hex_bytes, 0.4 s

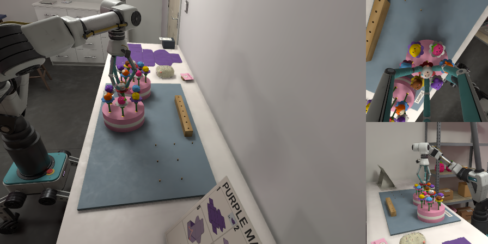R -226 451 794, 0 100 0, -99 0 -16, 30, tips 0 -20 199, 18 11 199, -19 11 199. Base. Camera 652, 7 62 78, 99 -11 0

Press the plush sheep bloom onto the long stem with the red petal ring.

8037F77FC800800800CB380075F81F8D787383C73287783F800800800
